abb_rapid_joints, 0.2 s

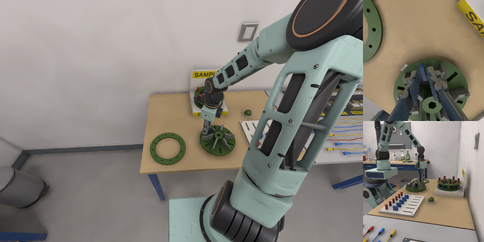R joints 34 29 35 121 -27 38 -39, 435 -28 869, 0 0 -100, 86 -52 0, 20. Torso joints 330. Base. Camera -2 130 1463, 65 -4 -76, -6 -100 0
MoveAbsJ [34.2,28.6,35.5,121.5,-27.1,37.5,-39.0], vmax, fine, tool0;
g_MoveTo 19.8;
Set_torso [330.2];
Set_base [0.0,0.0,0.0];

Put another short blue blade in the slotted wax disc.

MoveAbsJ [36.5,25.9,37.7,120.7,-24.0,40.8,-41.4], vmax, fine, tool0;
g_MoveTo 24.9;
Set_base [-0.1,-0.1,0.0];
